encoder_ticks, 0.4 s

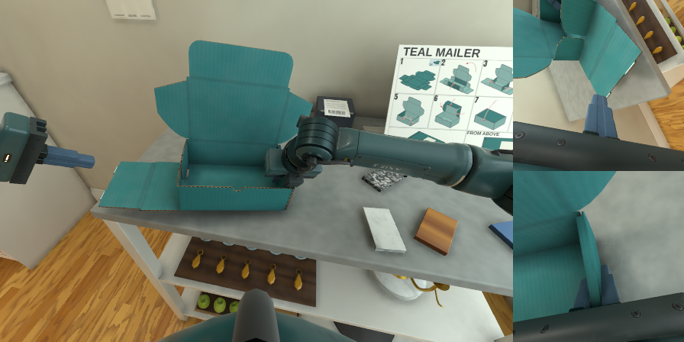R joints 78 33 -85 108 -125 73 -106, 515 -57 24, 48 19 -85, 12 -98 -16, 9. L joints 3 78 8 111 -73 63 -136, 456 339 124, 49 -56 -66, -25 64 -73, 0. Torso joints 332. Base. Head 0 42. Camera 112 0 407, 74 0 -67, 0 -100 0
2939,2423,1084,3279,622,2883,838,9,2087,2932,2143,3307,1219,2765,503,0,332,0,0,2048,2047,2526

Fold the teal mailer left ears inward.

2930,2435,1089,3285,620,2862,840,0,1958,2768,2211,3278,1136,2704,283,0,332,0,0,2048,2046,2525
